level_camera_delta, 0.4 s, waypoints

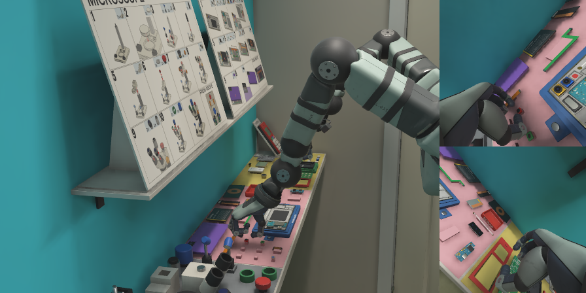R 211 504 1513, 0 100 -1, -96 0 29, 20, tips 14 16 91, 14 62 91, 5 36 62, -9 34 56. L 38 575 1146, 0 100 -1, 98 0 -20, 9, tips 14 -24 91, 15 -54 92, 6 -37 63, -8 -34 55. Base. Camera 591, -1 28 96, 100 5 0

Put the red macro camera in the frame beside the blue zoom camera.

R500500500500500500501t499499499i500500500m500500499r500500500 L499509499500500500499t500500500i500500500m500500500r500500500 B500500500
